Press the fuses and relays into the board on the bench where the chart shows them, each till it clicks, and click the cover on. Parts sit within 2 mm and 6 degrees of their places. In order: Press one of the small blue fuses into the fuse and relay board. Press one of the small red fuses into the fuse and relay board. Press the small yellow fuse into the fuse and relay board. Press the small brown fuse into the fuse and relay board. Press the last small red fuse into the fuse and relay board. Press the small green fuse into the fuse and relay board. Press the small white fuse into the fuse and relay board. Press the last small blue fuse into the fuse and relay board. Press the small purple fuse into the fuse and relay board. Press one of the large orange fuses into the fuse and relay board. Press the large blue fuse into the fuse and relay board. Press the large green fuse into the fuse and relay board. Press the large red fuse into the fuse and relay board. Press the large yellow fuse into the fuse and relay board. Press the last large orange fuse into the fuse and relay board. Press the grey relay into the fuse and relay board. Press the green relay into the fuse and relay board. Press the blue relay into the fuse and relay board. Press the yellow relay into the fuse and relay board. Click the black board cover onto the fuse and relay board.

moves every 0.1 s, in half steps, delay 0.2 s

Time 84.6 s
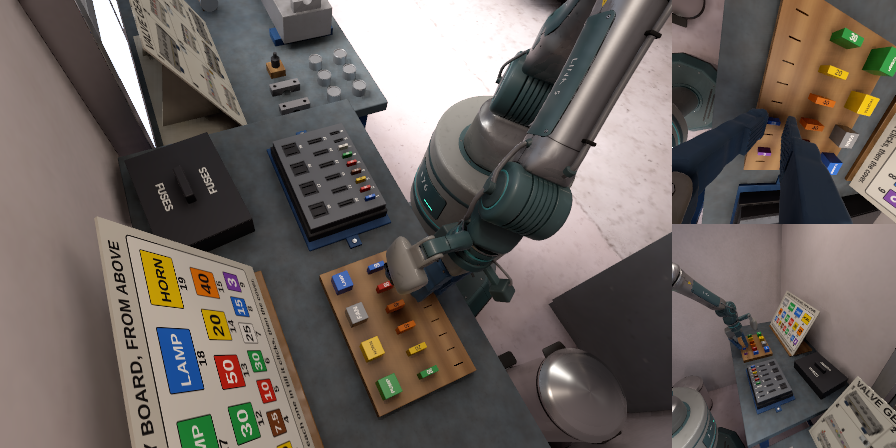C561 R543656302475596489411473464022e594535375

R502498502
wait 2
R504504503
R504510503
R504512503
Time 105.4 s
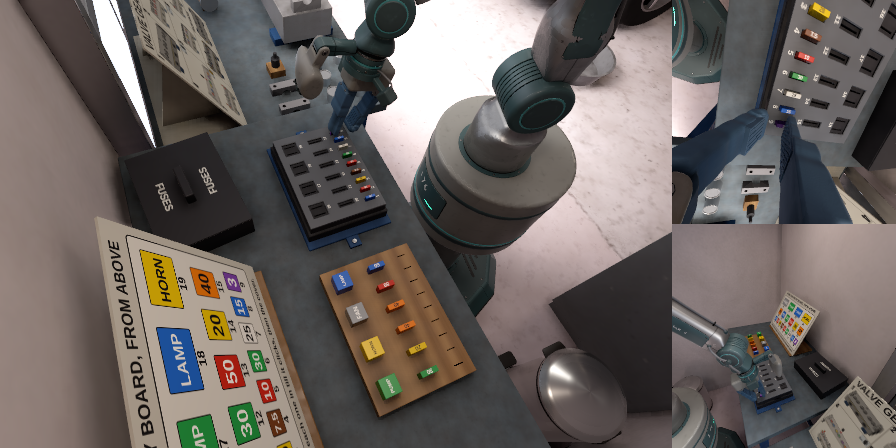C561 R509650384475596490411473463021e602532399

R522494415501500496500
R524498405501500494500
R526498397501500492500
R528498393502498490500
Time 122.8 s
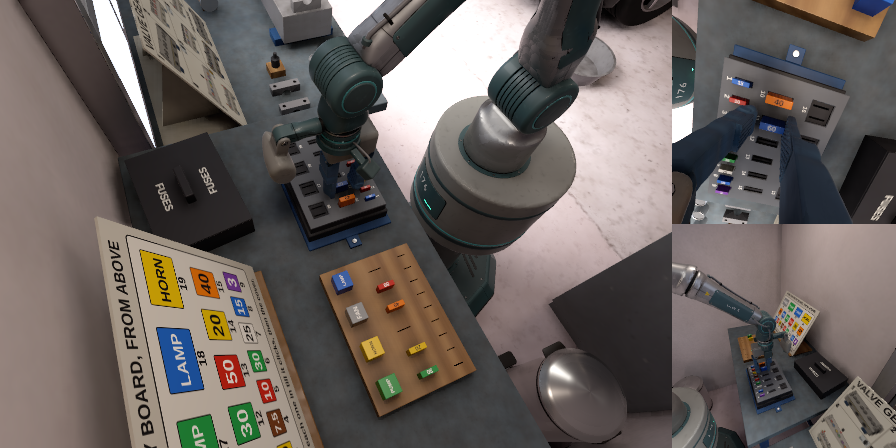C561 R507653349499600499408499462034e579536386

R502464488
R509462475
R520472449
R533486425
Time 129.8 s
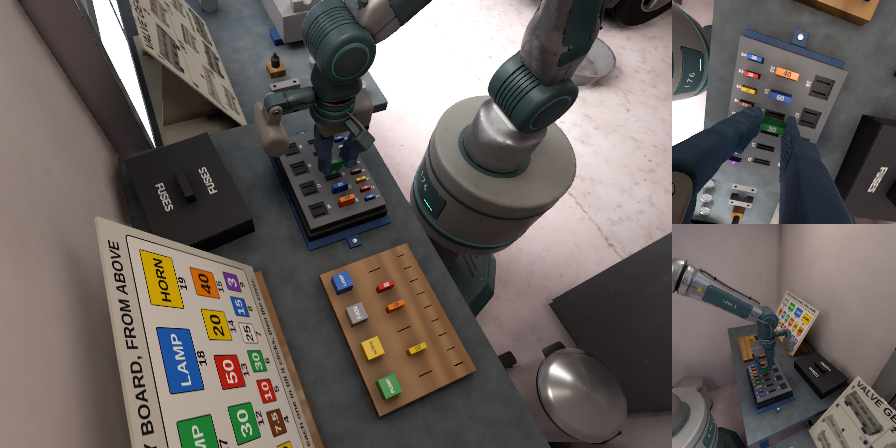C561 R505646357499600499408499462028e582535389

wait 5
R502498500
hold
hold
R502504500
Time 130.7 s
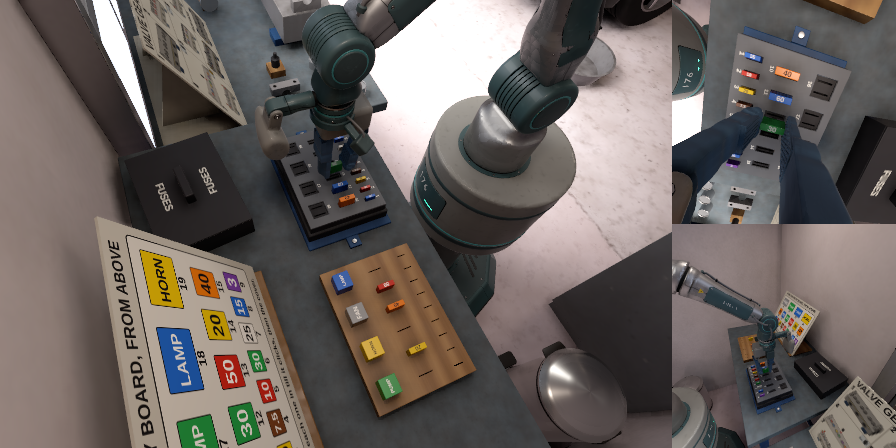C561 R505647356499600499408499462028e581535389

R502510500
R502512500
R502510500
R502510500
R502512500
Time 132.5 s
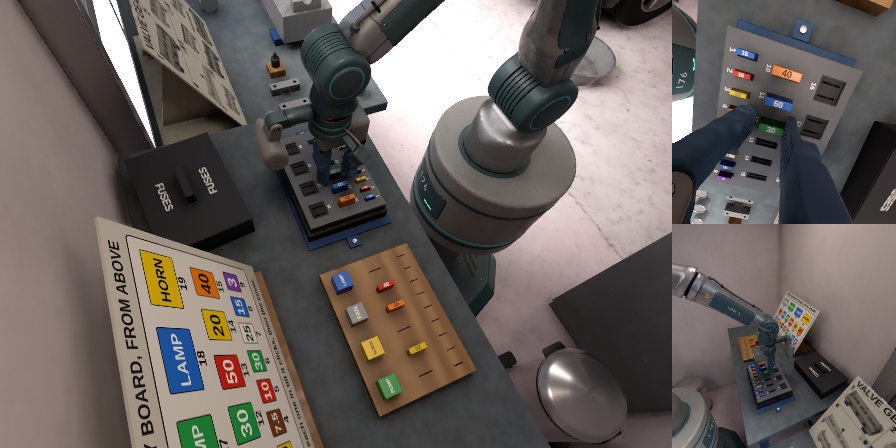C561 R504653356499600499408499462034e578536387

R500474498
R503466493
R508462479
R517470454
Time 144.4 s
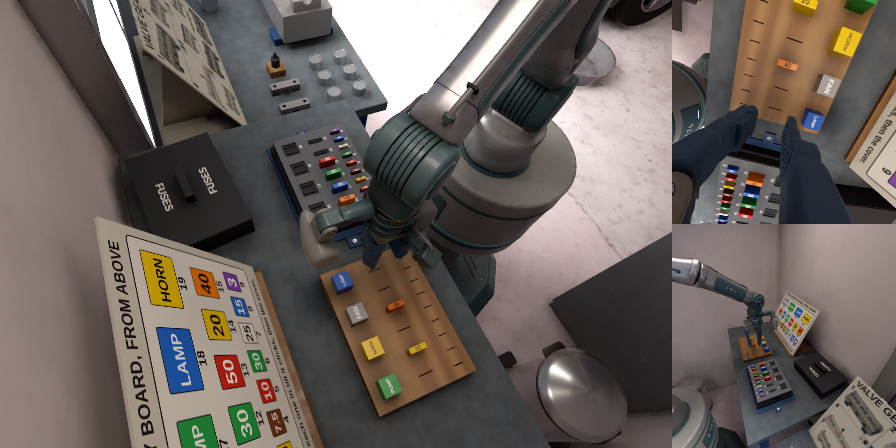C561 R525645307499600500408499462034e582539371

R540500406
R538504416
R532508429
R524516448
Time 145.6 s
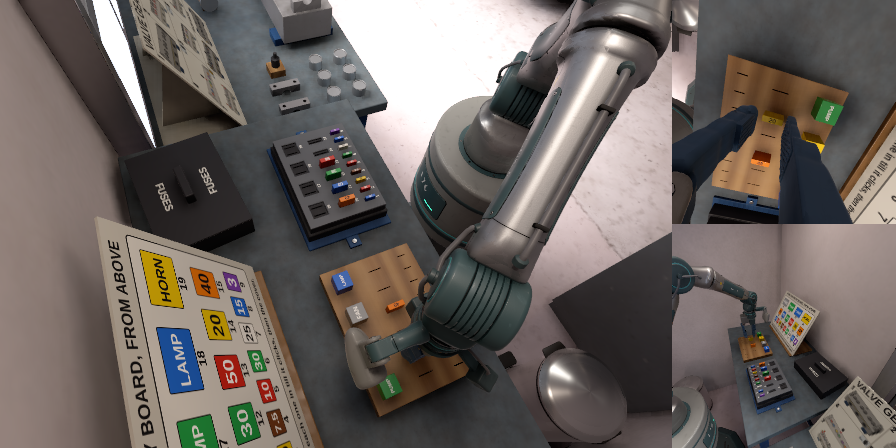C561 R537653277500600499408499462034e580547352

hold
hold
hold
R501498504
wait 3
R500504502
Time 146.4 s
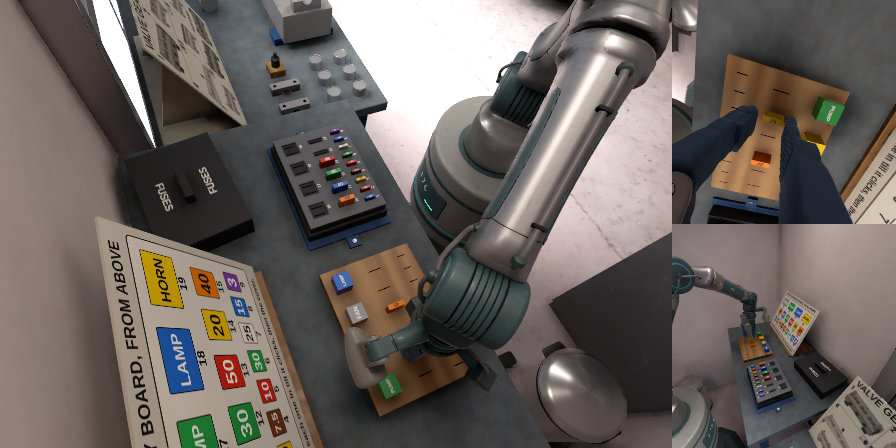C561 R537653278500600499408499462034e580547352

R500512502
R502518502
R504516503
R504512503
R504508503
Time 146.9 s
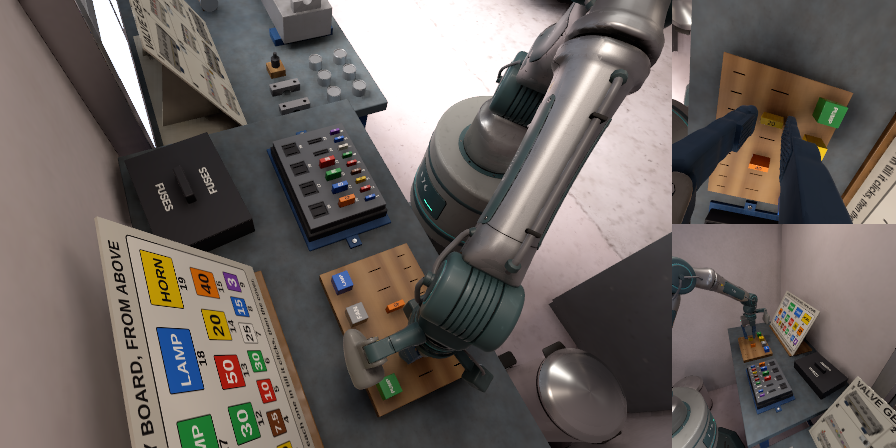C561 R537657278500600499408500462034e579548351

R504504503
R502502502
hold
hold
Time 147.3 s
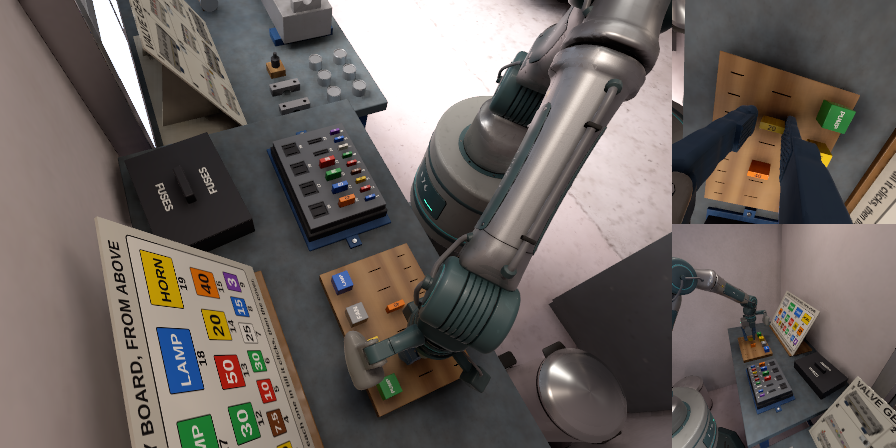C561 R538658278500600499408499462034e579548351

R502496502498500500483
hold
hold
R502498502
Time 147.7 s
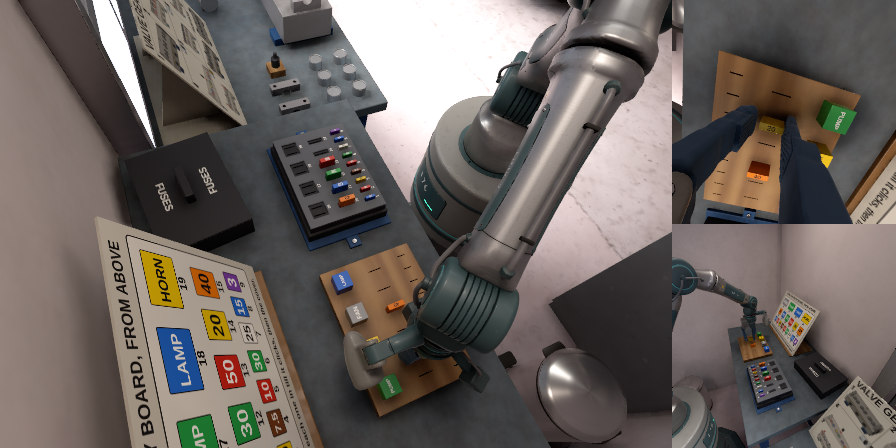C561 R538659278500600499408499462029e579548351

hold
hold
R502486502
R502472502
R502454502
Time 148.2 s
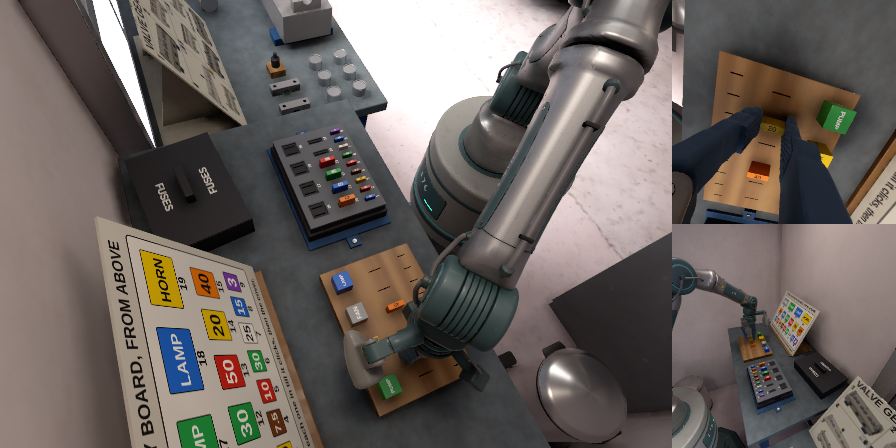C561 R538658278500600499408499462028e579548351

R499442506
R492434521
R484436540
R475454569
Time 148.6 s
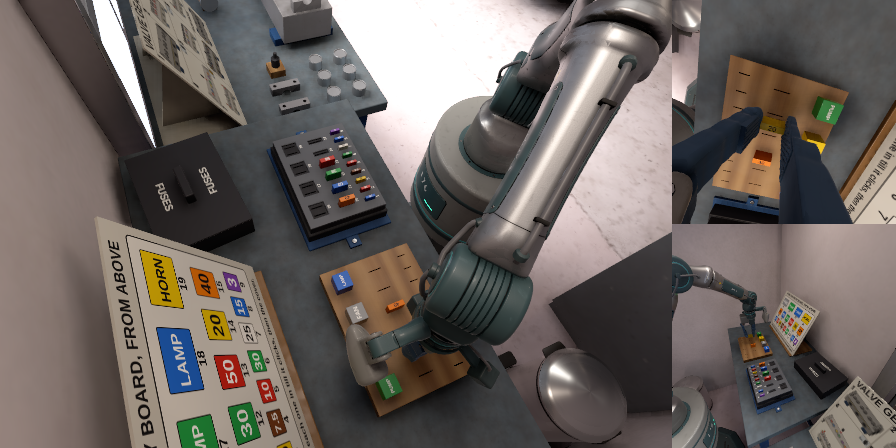C561 R537649278500600498408499462028e581545356

R466478591502500500500
R460492602
R460496604
R460498602
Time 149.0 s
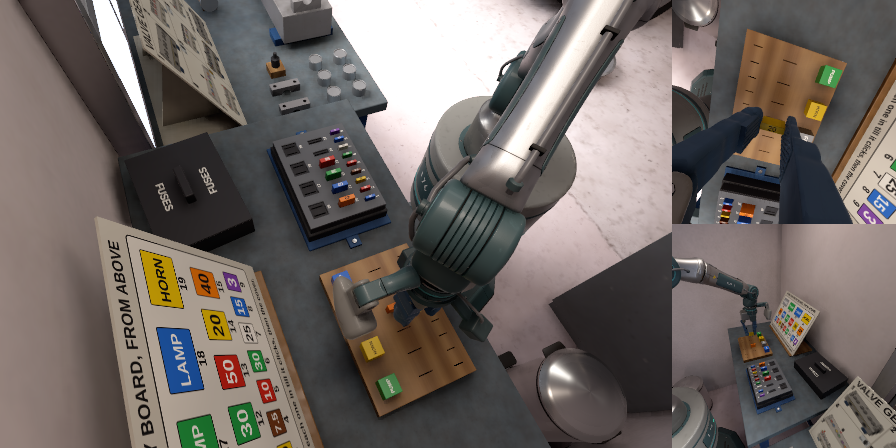C561 R530641296500600498408499462028e582540367

R460498602
R460498604
R460496604
R460498602
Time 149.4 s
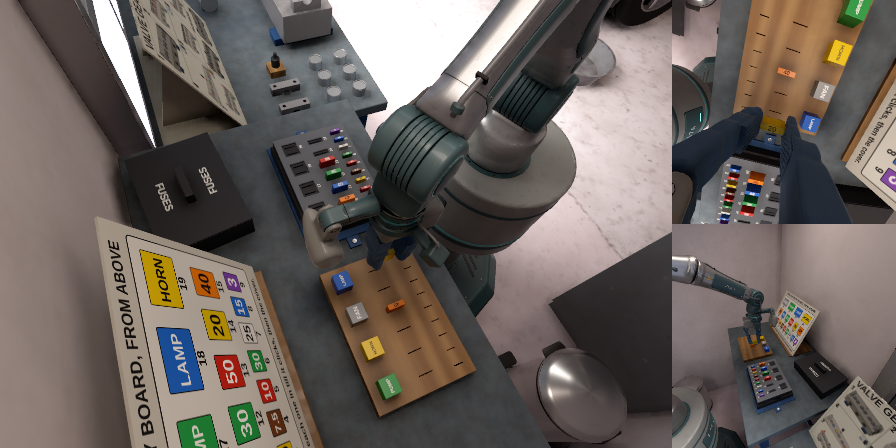C561 R522641315500600498408499462028e583537378

R460498602
R458498604
R460498604
R460498602
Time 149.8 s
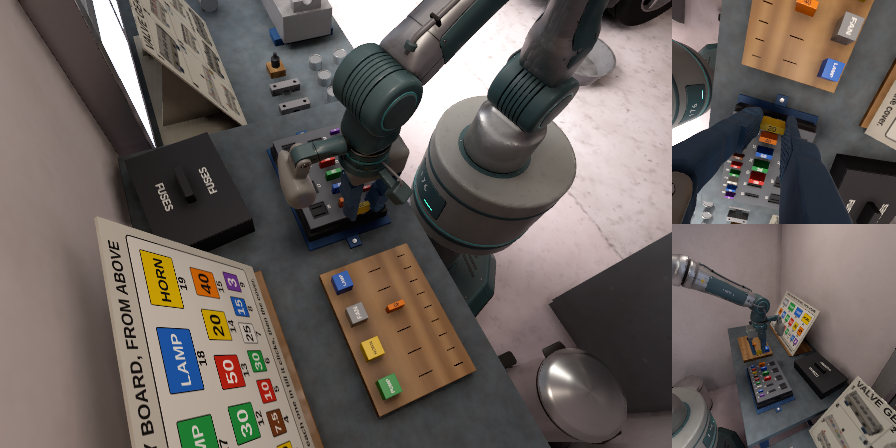C561 R513641337500600498408499462028e584535386

R461498600
R464498591
R469500578
R476506561
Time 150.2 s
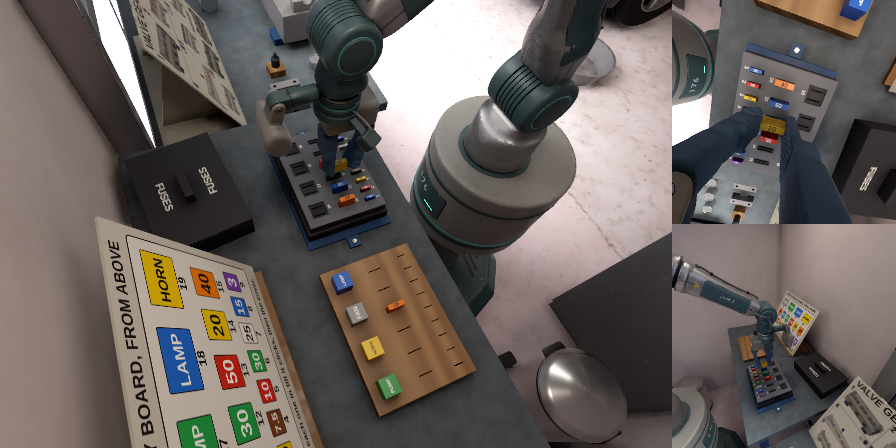C561 R504641358500600498408499462028e583535391

R483512546
R491518527
R495518513
R499516506
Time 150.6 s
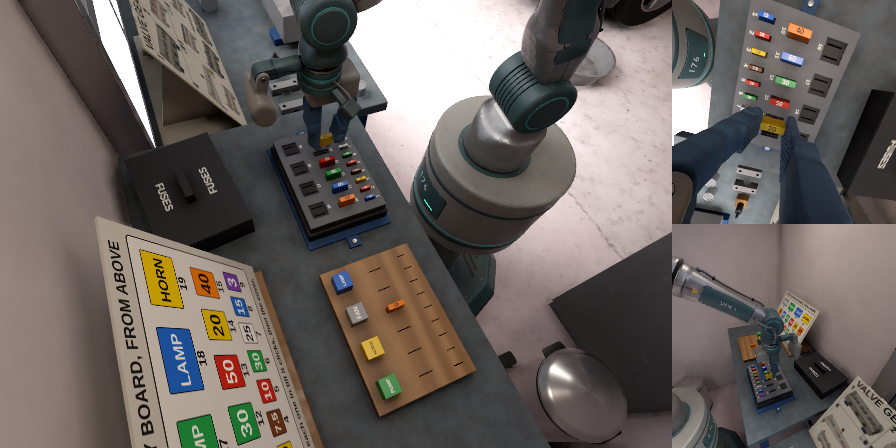C561 R499643370499600499408499462028e580535393

R502510502
R502506500
hold
hold
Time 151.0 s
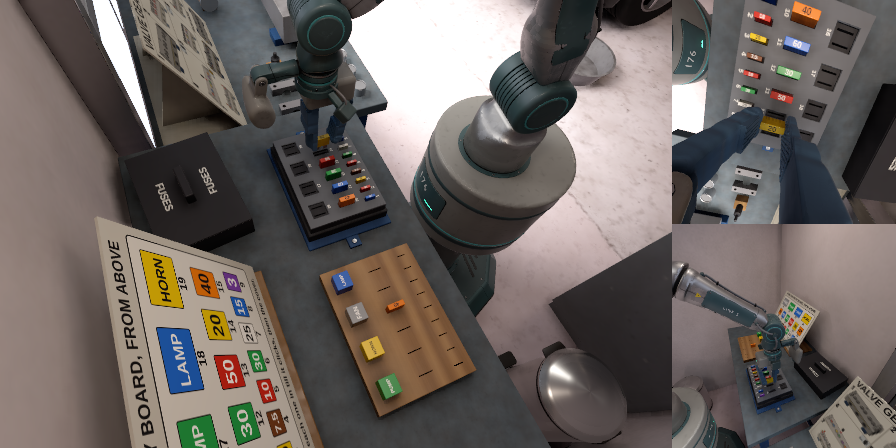C561 R499647371499600500408499462028e579536392

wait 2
R502498498
hold
R502500498
hold
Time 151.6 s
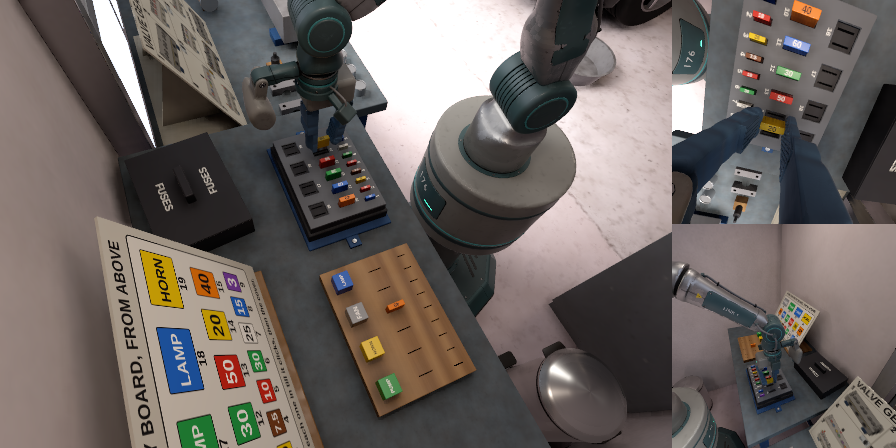C561 R499647371499600500408499462028e579536392

hold
hold
R502504500
R502510500500500502500
R502512500
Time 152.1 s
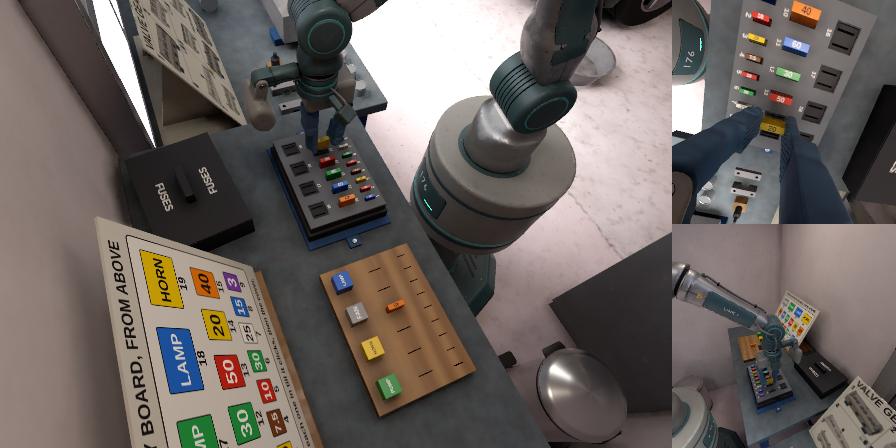C561 R499648371499600499408499462028e579536392

R502510500
R500510500
R502510500
R502514500
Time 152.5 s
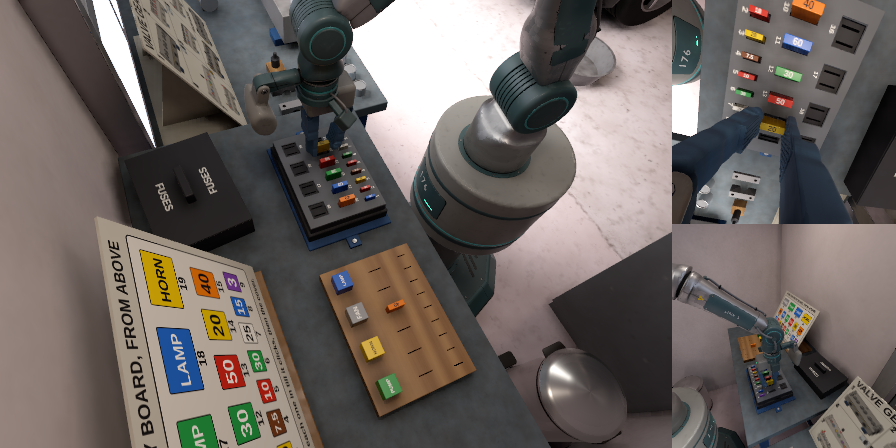C561 R499650371498600499408498462028e578536392

R502516500
R502518500
R502522500
hold
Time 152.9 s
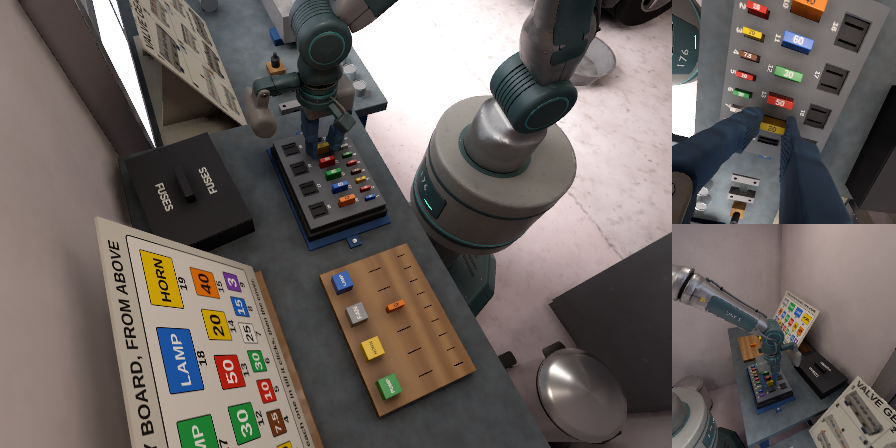C561 R499652371499600499408498462028e576536391

hold
R502506500
R502502500500500500510
R502500500500500500506
R502498500
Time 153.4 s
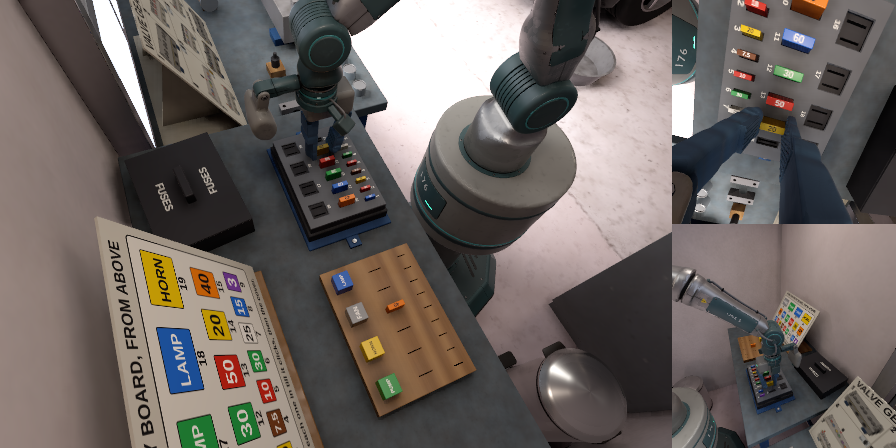C561 R499653371499600499408499462028e576537391

hold
R502492500
R500484500
R500474498
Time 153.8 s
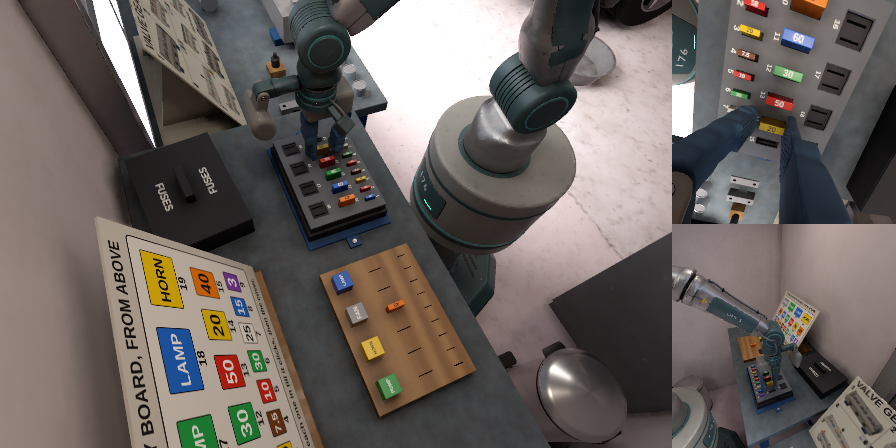C561 R498652371499600500408499462034e576536391

R502466490
R508462477
R520472451
R530484426
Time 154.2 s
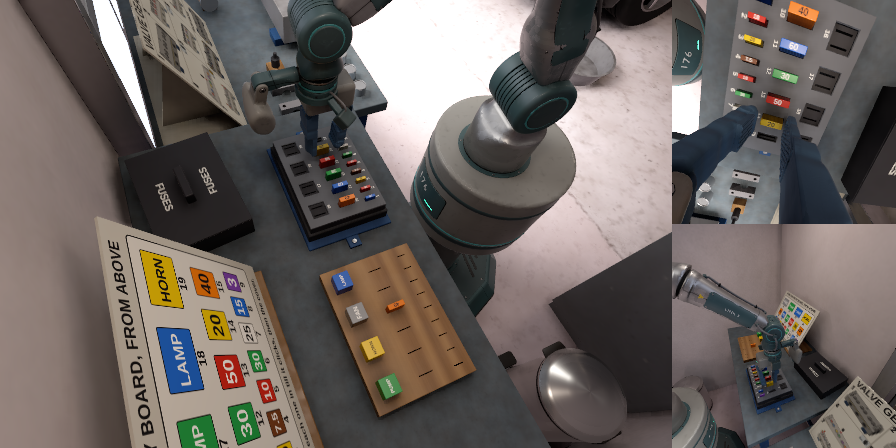C561 R499646368499600499408498462034e579535392

R538494409
R543498404
R545498403
R543498402
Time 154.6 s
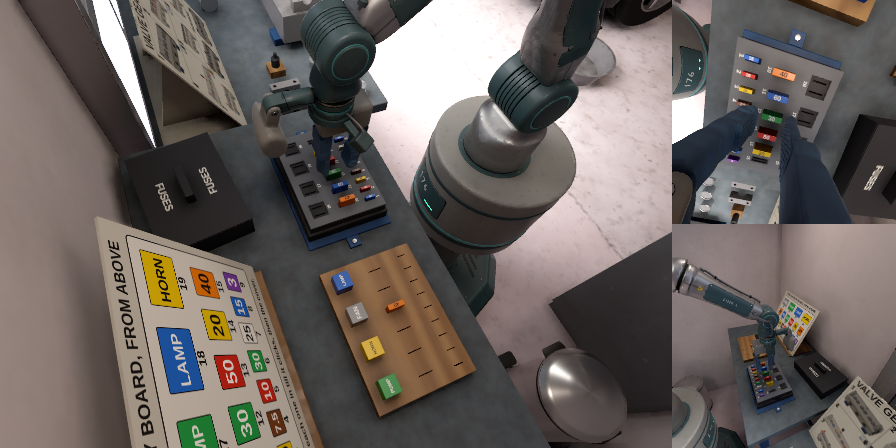C561 R506644350498600500408499462034e582535387

R543498402
R543500402
R543498402
R543498402
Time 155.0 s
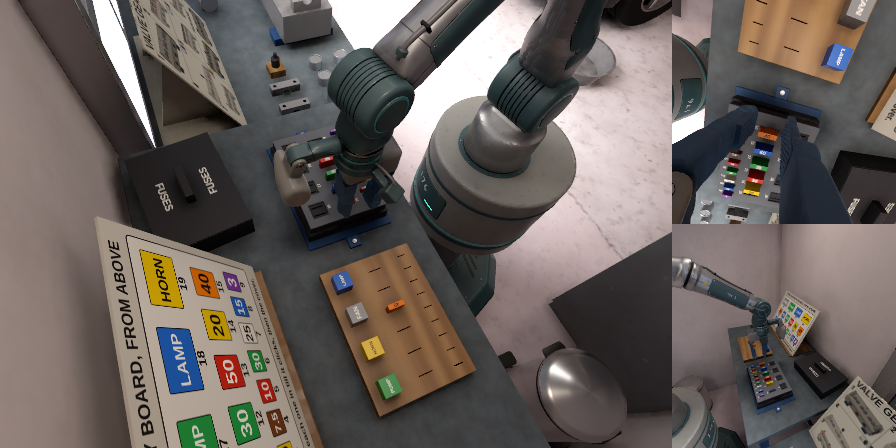C561 R517644327498600500408499462034e583536381

R543500402
R541500404
R537504413
R532510429
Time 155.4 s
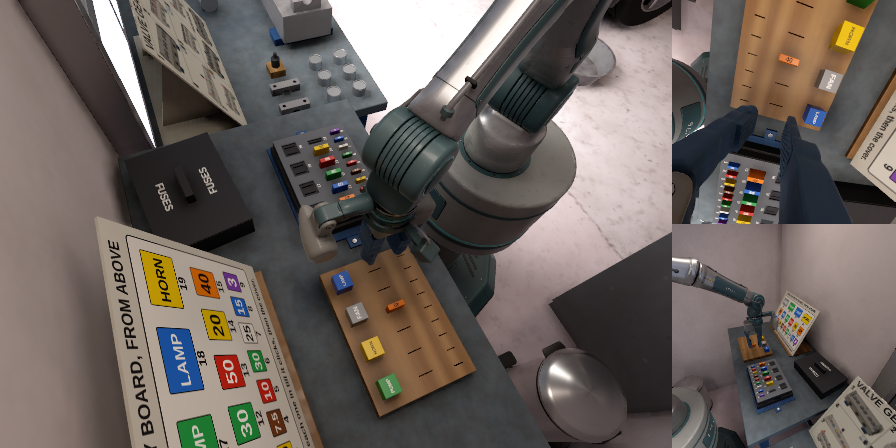C561 R524645308499600500408499462034e582538372

R524518448
R517524465
R510524481
R505522495
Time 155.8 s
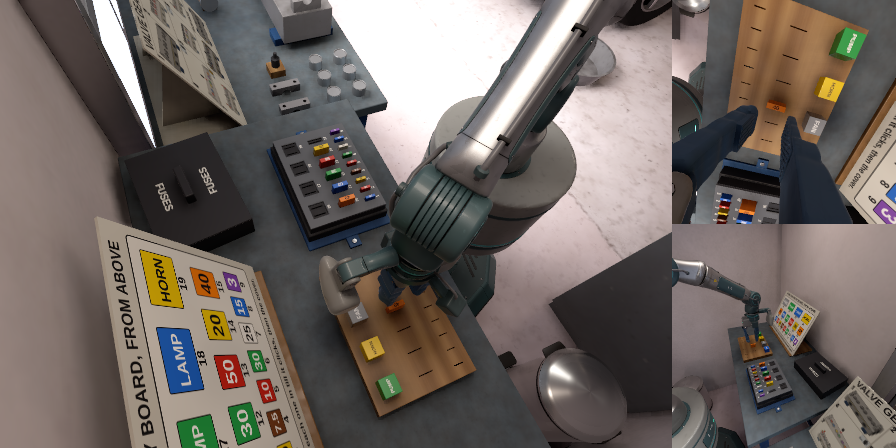C561 R530648296499600500408499462034e581541364

R502516500
R502510502
R500504502
R500502502
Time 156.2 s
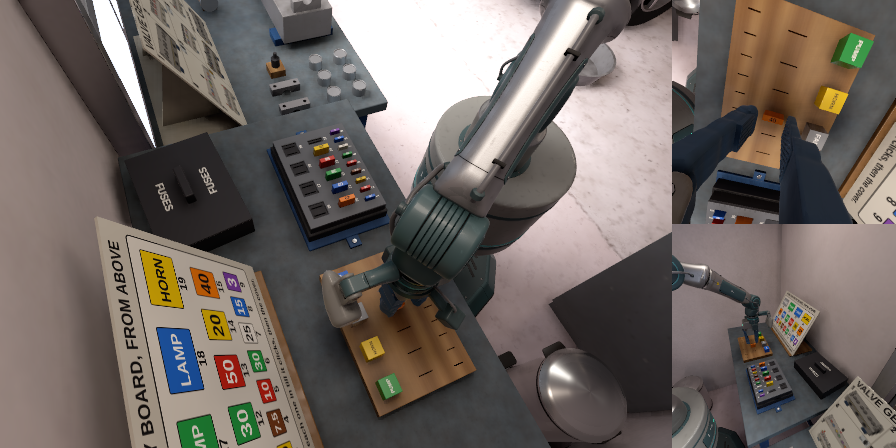C561 R530653295499600499408499462034e580542362

hold
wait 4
R501496504
hold
hold
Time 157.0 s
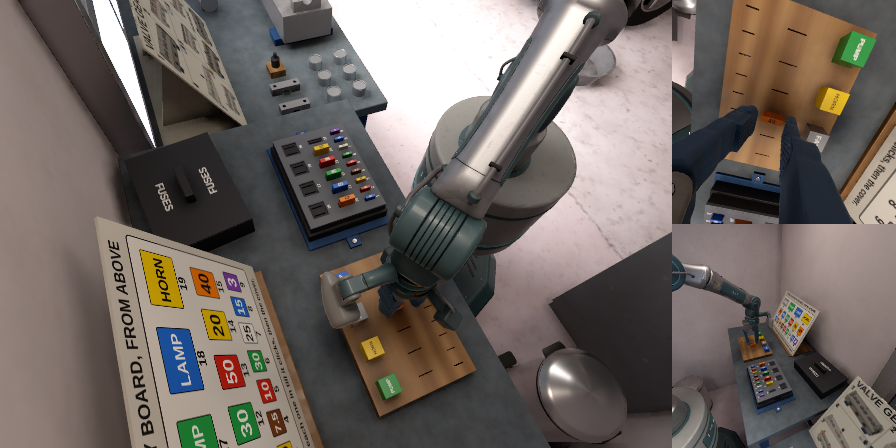C561 R530653295499600499408499462034e579542362

hold
R502506502
R502514502
R502518502
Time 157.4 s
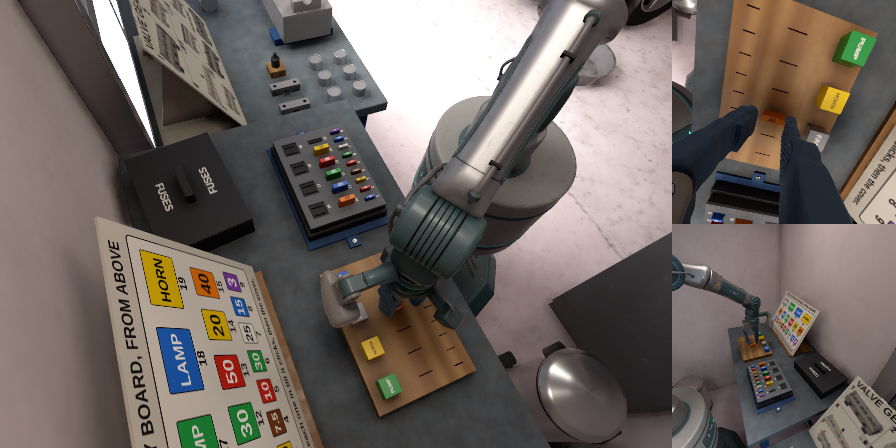C561 R530654295499600499408499462034e579543362

R504516503
R504514503
R504510503
R502504502
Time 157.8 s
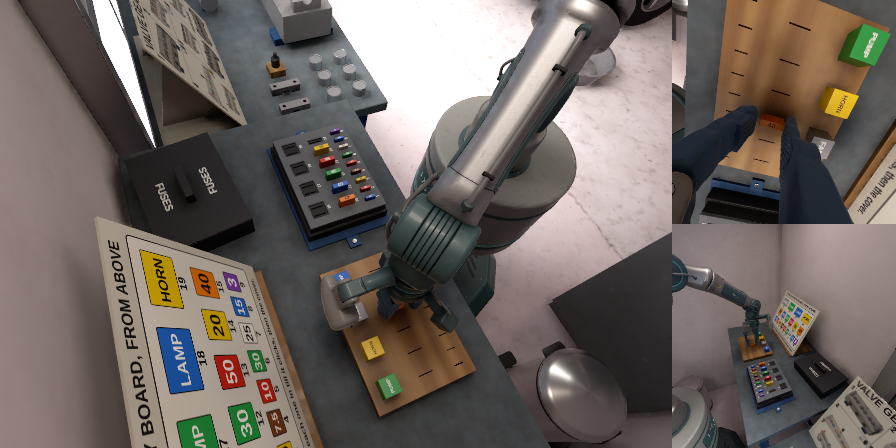C561 R530658295499600499408499462034e578543361

R502500502
R502498502498500500483
hold
R502498502
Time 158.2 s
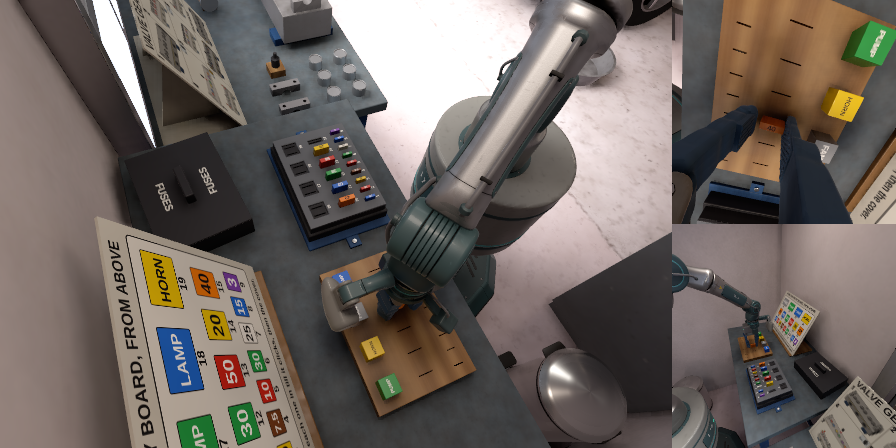C561 R530659295499600499408499462034e578544361

hold
hold
hold
R502486502
R502472502
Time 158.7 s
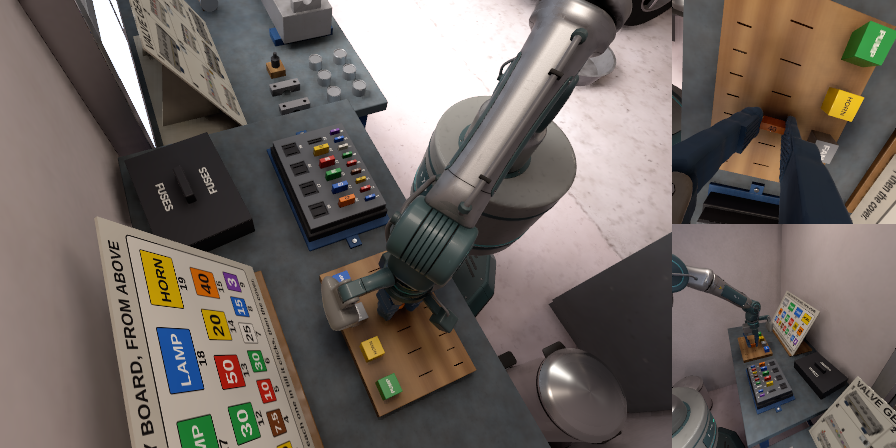C561 R530659295499600498408499462028e578544361

R502454502
R499442504
R494434521
R484436542
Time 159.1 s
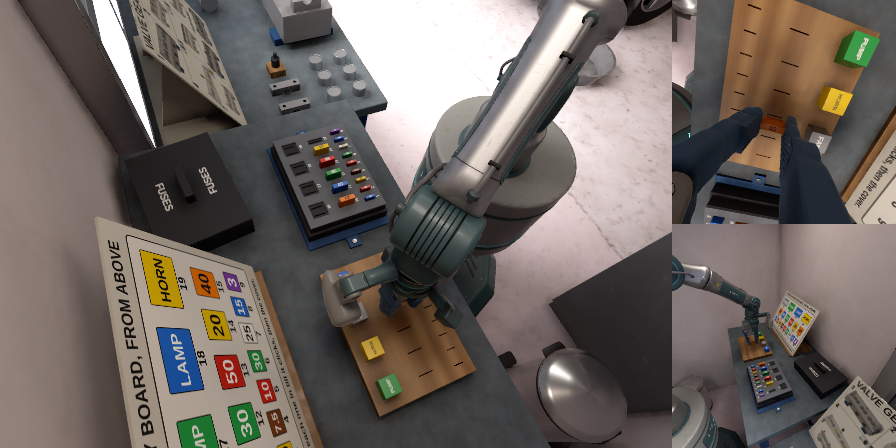C561 R530651295499600498408499462028e580542364

R472454570
R464478593
R460494602
R460498604
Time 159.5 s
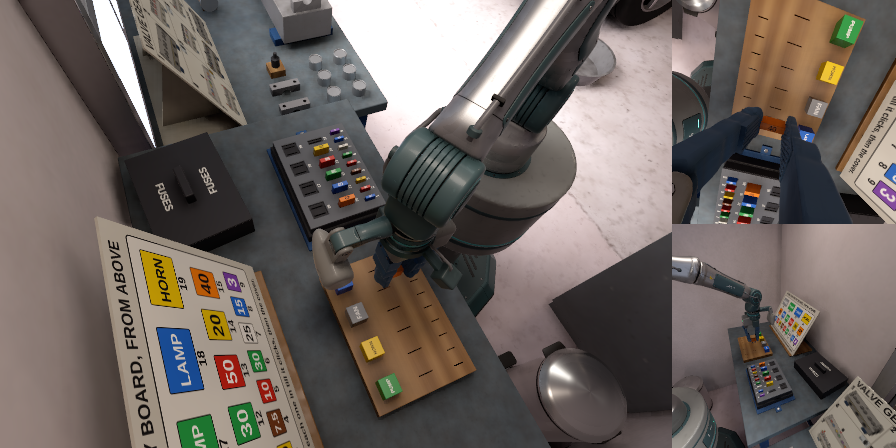C561 R525641308500600498408499462028e583538374

R460498604
R460496604
R460498604
R460498604
